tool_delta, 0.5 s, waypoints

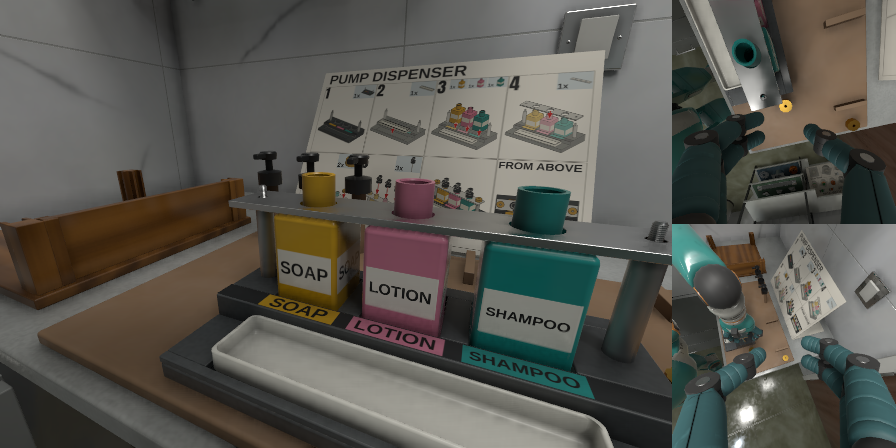R 365 -270 134, -44 73 53, 66 -14 74, 38, tips 0 -28 145, 12 26 147, -12 26 147. L 196 11 143, 0 100 -1, 68 1 74, 42, tips 0 30 145, 12 -29 146, -12 -29 146. Base. Head 4 17. Camera 167, 0 30 95, 100 0 0

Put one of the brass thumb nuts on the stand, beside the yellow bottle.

R499500501500500500501t500500500i500500500m500500500 L490506574498499466499t500500500i500500500m500499501 B500500500
